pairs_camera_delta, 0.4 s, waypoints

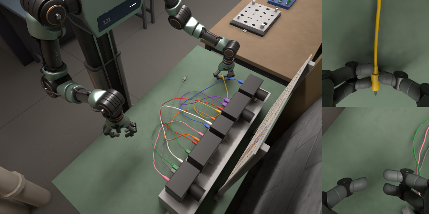R -164 119 875, 1 57 82, 98 -16 10, 21, tips 0 -19 130, 12 19 130, -12 18 131. L 381 -174 1264, 6 55 83, -100 9 1, 5, tips 0 12 128, 12 -9 130, -12 -11 131. Base. Camera 954, -2 -57 -82

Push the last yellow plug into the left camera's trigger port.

R: position x=+0 y=+0 z=-1 rotation rx=+0.0 ry=-0.3 rz=-0.5 grip=-1 thumb thumb_x=+0 thumb_y=-1 thumb_z=+0 index index_x=+0 index_y=+0 index_z=+0 middle middle_x=+0 middle_y=+0 middle_z=+0 | L: position x=-1 y=-38 z=-55 rotation rx=+0.7 ry=+14.0 rz=+20.7 grip=-5 thumb thumb_x=+0 thumb_y=-12 thumb_z=-7 index index_x=+0 index_y=+11 index_z=-6 middle middle_x=+0 middle_y=+13 middle_z=-7 | base forward=+0 left=+0 turn_left=+0.0
